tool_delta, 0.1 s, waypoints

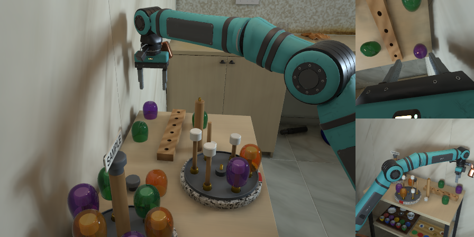R -87 399 987, 0 100 0, -99 0 10, 71. Camera 1316, 0 47 88, 100 0 0

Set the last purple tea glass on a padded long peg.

R481519553499500500500
